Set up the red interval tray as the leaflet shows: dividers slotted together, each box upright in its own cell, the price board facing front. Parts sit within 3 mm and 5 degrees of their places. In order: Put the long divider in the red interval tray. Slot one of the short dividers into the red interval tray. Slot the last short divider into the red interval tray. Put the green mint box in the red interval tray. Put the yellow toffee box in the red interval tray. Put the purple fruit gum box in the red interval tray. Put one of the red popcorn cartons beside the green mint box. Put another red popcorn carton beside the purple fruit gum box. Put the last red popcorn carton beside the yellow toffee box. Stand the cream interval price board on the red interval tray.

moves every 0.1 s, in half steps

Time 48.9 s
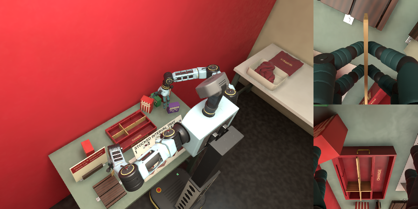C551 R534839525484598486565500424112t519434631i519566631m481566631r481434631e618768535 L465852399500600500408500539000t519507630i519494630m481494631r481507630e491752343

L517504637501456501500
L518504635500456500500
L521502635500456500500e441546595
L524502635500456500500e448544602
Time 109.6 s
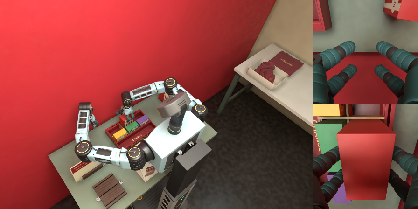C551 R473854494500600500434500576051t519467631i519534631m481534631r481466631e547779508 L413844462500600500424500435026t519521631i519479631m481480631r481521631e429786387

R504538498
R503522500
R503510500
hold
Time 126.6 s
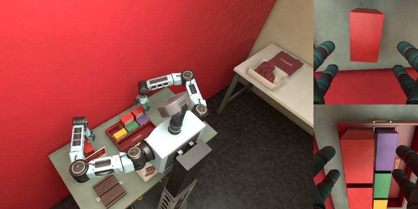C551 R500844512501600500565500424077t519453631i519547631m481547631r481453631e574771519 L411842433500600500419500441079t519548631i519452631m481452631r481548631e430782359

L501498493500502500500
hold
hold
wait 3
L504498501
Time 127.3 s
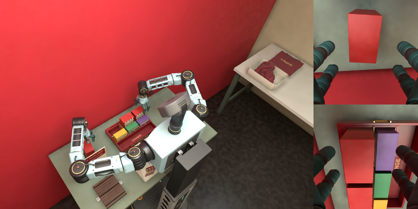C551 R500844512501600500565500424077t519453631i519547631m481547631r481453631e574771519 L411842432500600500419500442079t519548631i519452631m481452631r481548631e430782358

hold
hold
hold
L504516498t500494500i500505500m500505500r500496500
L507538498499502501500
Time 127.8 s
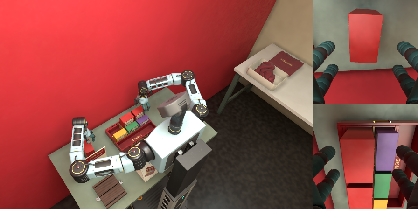C551 R500844512501600500565500424077t519453631i519547631m481547631r481453631e574771519 L411842433500600500419500442078t519547631i519453631m481452631r481547631e430782358

L508566497499506501500t500494500i500505500r500495500
L510582495499508501500i500504500m500505500r500495500
L510580495t500497500i500504500
L507566496501506501500t500493500i500510500m500509500r500491500
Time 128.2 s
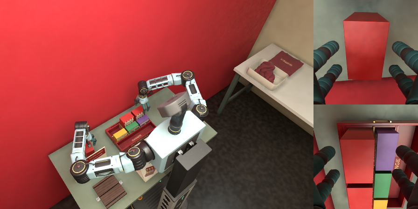C551 R500844512501600500565500424077t519453631i519547631m481547631r481453631e574771519 L412855432500600499417499444066t519541631i519458631m481458631r481542631e430786359

L506540497t500498500i500503500m500502500r500498500
Lt500501500i500499500
L504504498m500497500r500503500
Lm500498500
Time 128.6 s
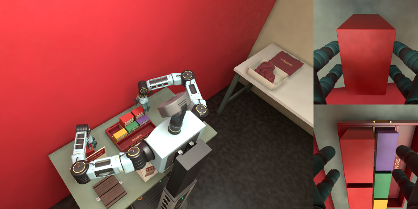C551 R500844512501600500565500424077t519453631i519547631m481547631r481453631e574771519 L412860432500600500416500446062t519540631i519461631m481461631r481539631e430787359

hold
hold
Lt500495500i500505500m500505500r500495500
hold
Lt500495500i500505500
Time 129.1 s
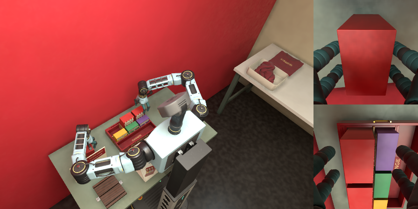C551 R500844512501600500565500424077t519453631i519547631m481547631r481453631e574771519 L413860432499600500416500446056t519536631i519463631m481463631r481537631e430787359

Lt500495500i500505500m500505500r500495500
Lt500495500i500505500m500505500r500495500
Lt500501500i500501500m500505500r500495500
Lt500498500i500504500
Lt500494500i500509499m500509499r500492499
L503492503500502500500t500493499
L505478510500506500500
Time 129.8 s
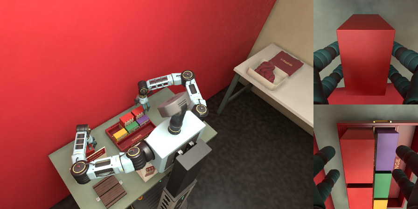C551 R500844512501600500565500424077t519453631i519547631m481547631r481453631e574771519 L413860432500600500416500446051t519533631i519466631m481466631r481534631e430787359

L509466522500514500500r500492499e494488521
L514458541500524500500i500509499
L519458553500534500500
L523460563500542500500
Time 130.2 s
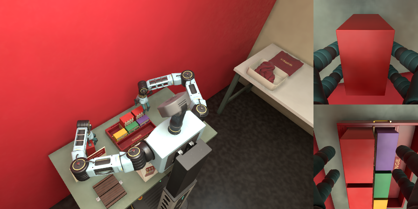C551 R500844512501600500565500424077t519453631i519547631m481547631r481453631e574770519 L414855436500600500411500454051t519533631i519466631m481466631r481534631e429786364

L529464566500546500500
L532466566500546500500
L535470565500546500500
L537472563501546501500
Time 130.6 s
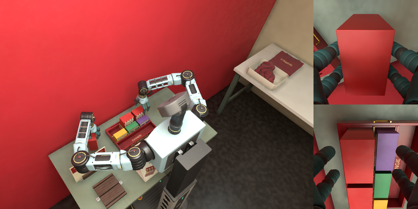C551 R500844512501600500565500424077t519453631i519547631m481547631r481453631e574770519 L418849448500600500402500479051t519533631i519466631m481466631r481534631e428786373

L540474560501548501500
L544474555501548501500
L545476554500548500500
L548476551500548500500
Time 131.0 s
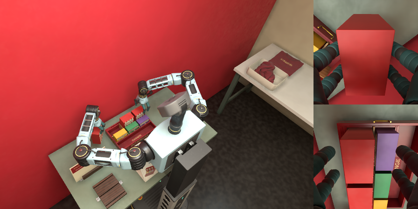C551 R500844512501600500565500424077t519453631i519547631m481547631r481453631e574770519 L425844459500600500400500510051t519533631i519466631m481466631r481534631e429785382

L551478548500548500500
L555476546501548499500
L558476544501546499500
L561478541501546499500
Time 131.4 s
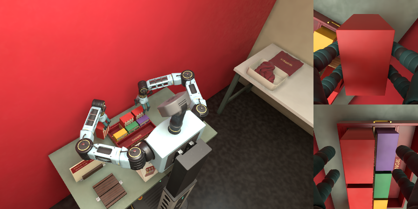C551 R500844512501600500565500424077t519453631i519547631m481547631r481453631e574770519 L434841467500600500407500537051t519533631i519466631m481466631r481534631e430785391

L563478538500546500500
L565478533500548500500
L566478529500546500500
L566478526500544500500
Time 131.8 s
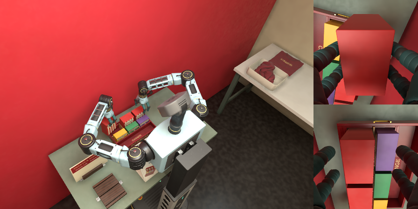C551 R500844512501600500565500424077t519453631i519547631m481547631r481453631e574770519 L444837473500600500421500561051t519533631i519466631m481466631r481534631e432784398

L559482522501538499500
L549484516503530500500
L533490509503520500500
L519494504500510500500
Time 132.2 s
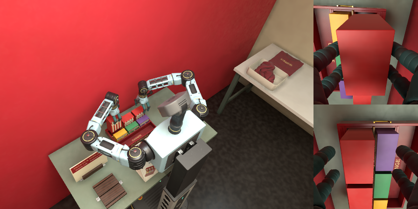C551 R500844512500600500565500424077t519453631i519547631m481547631r481453631e574770519 L453835477500600500433500575051t519533631i519466631m481466631r481534631e434783402

hold
hold
hold
L501508496500502500500
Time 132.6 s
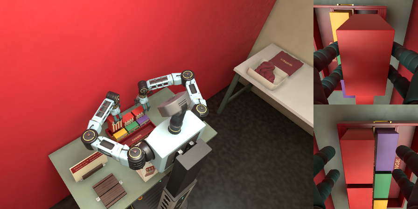C551 R500844512500600500565500424077t519453631i519547631m481547631r481453631e574770519 L454835477500600500435500576051t519533631i519466631m481466631r481534631e434783403

L501522496500504500500
L501540496
L500554497
L501568499
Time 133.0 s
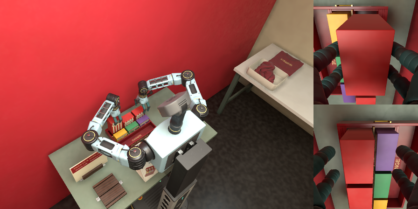C551 R500844512500600500565500424077t519453631i519547631m481547631r481453631e574770519 L453840477500600500436500577051t519533631i519466631m481466631r481534631e434785403

L501574499
L501574499
L501568496
L501554496
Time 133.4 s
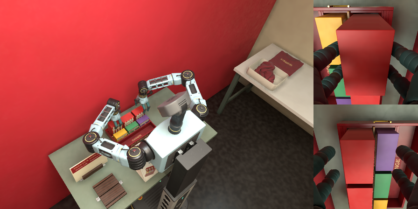C551 R500844512500600500565500424077t519453631i519547631m481547631r481453631e574770519 L454853477500600499436501577051t519533631i519466631m481466631r481534631e436791403

L501538496
L501522499
L501510499
hold
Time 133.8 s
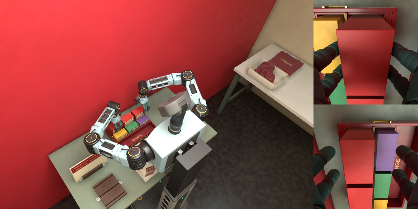C551 R500844512500600500565500424077t519453631i519547631m481547631r481453631e574770519 L453858477500600499436501577051t519533631i519466631m481466631r481534631e436793403

hold
R510496512497500503500t500494500i500506500m500506500r500494500 Lt500497500i500506499m500506499r500494499
R522492529497500506500t500482500i500518500m500518500r500482500 Lt500499500i500502500m500502500r500498500
R536486553493500510500t500485501i500518500m500519500r500481500 Lt500501500i500499500m500499500r500501500
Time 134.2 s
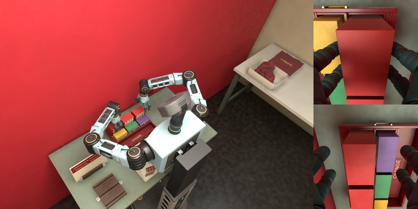C551 R501844514499600499565500424090t519446631i519552632m481552632r481448632e576770519 L453858477500600500436500577051t519533631i519466631m481466631r481534631e436793403

R549482571492500512500t500488500 L501496499t500503500i500497500m500497500r500503500
R558478587488502513500i500506499m500506499 L501480499t500505500i500495500m500495500r500505500
R564476596486502515500 L501456496t500507500i500494500m500494500r500507500
R564476596488500516500i500501500 L498424490t500505500i500496500m500496500r500505500
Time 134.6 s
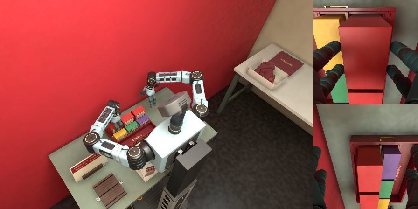C551 R511840530490599491565500424112t519434631i519566631m481566631r481434631e589771520 L453854477500600500436500577063t519540631i519460631m481461632r481539631e436792403

R559478589489500514500e555502494 L494400480t500502500e483452486
R547480572492500512500e538500495 L485388461
R536484553495502509500e523500496 L476390441
R521490531e510502498 L464412416
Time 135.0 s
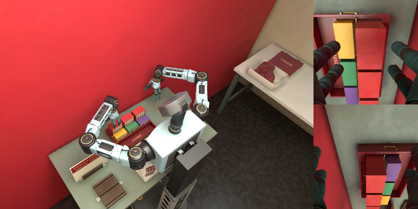C551 R519837542484598486565500424112t519434631i519566631m481566631r481433631e597772519 L451836471500600501436499577065t519541631i519459631m481460631r481541631e432784398

R510494512499500501500e504500498 L456436395
L451458380
R500498497500500500500 L447468373
L447474370497498500500
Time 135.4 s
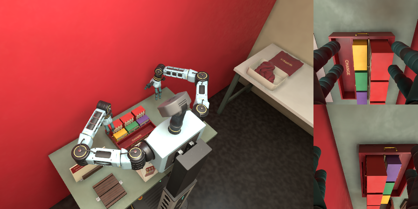C551 R519837543483598486565500424112t519434631i519566631m481566631r481433631e598772519 L442829452500600501436499577065t519541631i519459631m481460631r481541631e428780379

L447478370
L447478370
L447478370
L447478370
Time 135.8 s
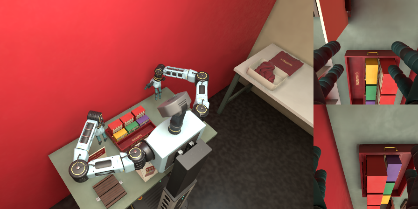C551 R519837543483598486565500424112t519434631i519566631m481566631r481433631e598772519 L433825430499600501435499576065t519541631i519459631m481460631r481541631e430777356

L447478370
L448480371
L451480380
L460484399
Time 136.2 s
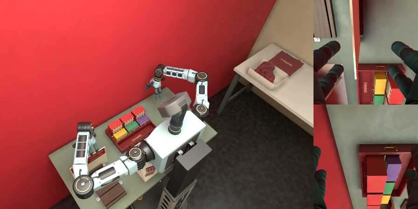C551 R519837542483598486565500424112t519434631i519566631m481566631r481433631e598772519 L425822410500600500435500576065t519541631i519459631m481460631r481541631e439774337

L469486422
L482492452
hold
hold
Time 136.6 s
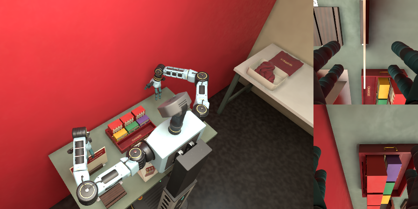C551 R519837543483598486565500424112t519434631i519566631m481566631r481433631e598772519 L421821402500600500435500576065t519541631i519459631m481460631r481541631e444772330

hold
hold
L503498497
L503506497t500488500i500512500m500511500r500489500
L503522497
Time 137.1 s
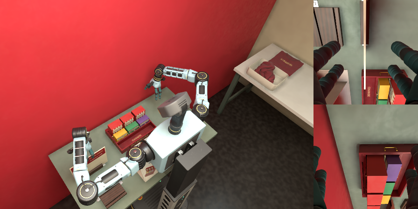C551 R519837543483598486565500424112t519434631i519566631m481566631r481433631e598772519 L421821402500600499435500576061t519538631i519461631m481461632r481539631e445772329

L504544498t500488500i500512500m500511500r500488500
L504566498503498500500t500488500i500512500m500513500r500488500
L504582498t500488500i500513500m500513500r500487500
L506590497t500489500i500513500m500513500r500487500
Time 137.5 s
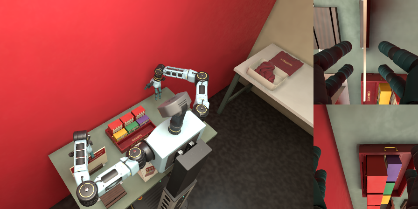C551 R519837543483598486565500424112t519434631i519566631m481566631r481433631e598772519 L421831402500600500435500576029t519522631i519476631m481476632r481524632e445773329

L506582497t500496499i500508498m500508498r500492498
L504566498t500485494i500523490m500523490r500477490
L504544498t500495498i500508497m500509497r500491497
Lt500488495i500518492m500518492r500482492
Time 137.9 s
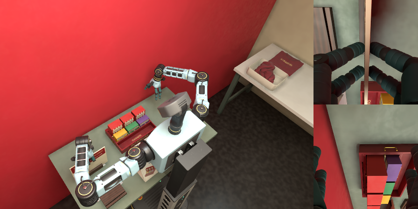C551 R519837543483598486565500424112t519434631i519566631m481566631r481433631e598772519 L422843402500600500435500576001t519510628i519493627m481492627r481509627e444773330

Lt500504502i500496502m500496502r500503502
L501504499t500501501i500501501m500501500r500497500
Lt500500501i500503500m500503500r500495499
Li500503499m500504499r500496499
